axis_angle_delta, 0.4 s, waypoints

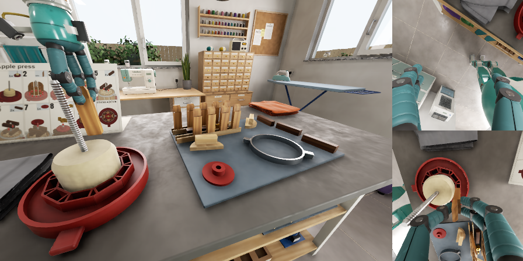R 560 -73 1014, -2 1 -100, 90 -43 -2, 8, tips 0 -14 145, 12 12 146, -12 12 146. L 275 392 1181, 0 0 -100, 0 -100 0, 126, tips 0 75 145, 12 -74 147, -12 -74 147. Base. Head -42 26. Camera 176 -62 1071, 67 -61 -44, -67 -74 0

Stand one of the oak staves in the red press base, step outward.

right position: 0.0 0.0 -5.1; rotation: 0.43 -0.89 0.17 0.1; gripper: 0.0; thumb: 0.0 1.9 -0.9; index: 0.0 -1.5 -0.7; middle: 0.0 -1.5 -0.7
left position: 0.0 0.0 0.0
base: 0.0 0.0 0.0
head: 0.1 0.0
